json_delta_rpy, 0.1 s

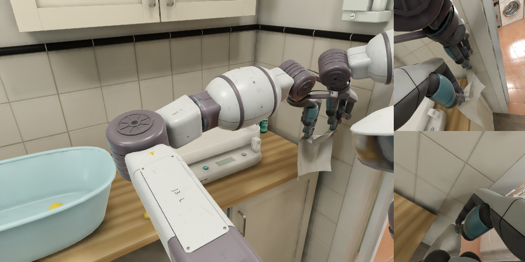R 593 -479 211, 4 0 -100, 1 -100 0, 0, tips 20 50 151, 26 66 153, 9 56 78. L 606 -361 213, -1 -13 -99, -45 88 -11, 0, tips 21 -46 154, 25 -63 155, 9 -56 79. Camera 82 358 625, 78 -44 -44, -50 -86 -3

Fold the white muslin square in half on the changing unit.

{"right": {"position": {"x": 0.3, "y": 0.3, "z": 0.0}}, "left": {"position": {"x": 0.3, "y": 0.3, "z": 0.0}}}
